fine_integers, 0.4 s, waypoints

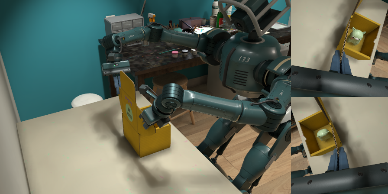R 607 -121 197, 11 51 -85, 98 -22 0, 2. L 605 131 182, 13 -57 -81, -98 -22 0, 2. Base. Camera 980 909 794, -37 -78 -50, -89 45 -3
60653,-12079,19699,-21348,-17150,-5994,229,60510,13072,18224,20822,-16653,6744,228,0,0,0

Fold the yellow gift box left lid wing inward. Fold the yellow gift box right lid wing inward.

59182,-11488,19731,-24277,-13878,-6873,0,58638,12277,18188,23633,-13482,7717,0,-2,17,1
